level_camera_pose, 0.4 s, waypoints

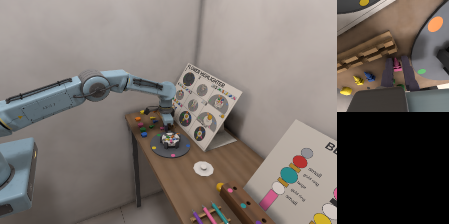R 1 581 841, 0 100 -1, 24 -1 -97, 16. Base. Camera 596, 2 51 86, 100 -3 0
R500645460500600499524499403016 B500500500

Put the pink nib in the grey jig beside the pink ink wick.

R500646460500600499524499403007
